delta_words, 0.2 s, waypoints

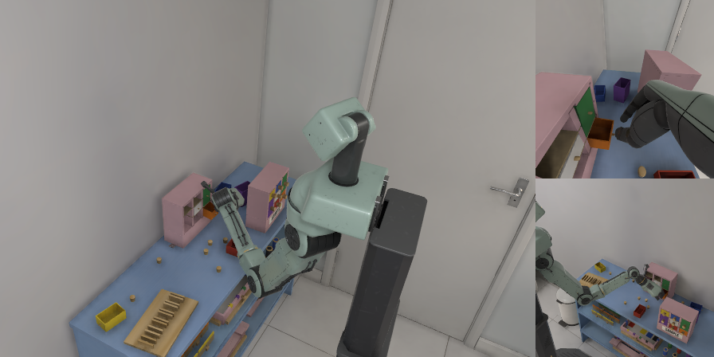R -95 1245 1564, -37 86 36, 66 -3 75, 4, tips 20 39 149, 21 73 151, 8 52 90, -14 48 80. Base. Camera 1375, 4 57 82, 100 -8 0

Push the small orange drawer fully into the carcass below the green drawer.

R down 16 away 13 cw 1 close 1t500501500i500500500m500500500r500500500
